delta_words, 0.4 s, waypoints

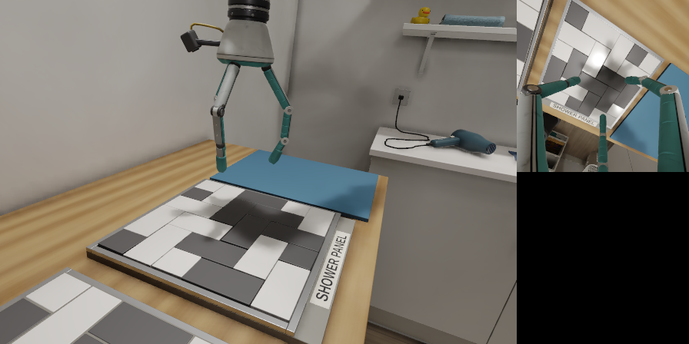R -19 160 492, 0 100 0, 40 0 92, 100, tips 0 -56 199, 49 28 200, -49 28 200. Base. Camera 303, 3 36 93, 100 -8 0

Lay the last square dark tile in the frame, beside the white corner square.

done
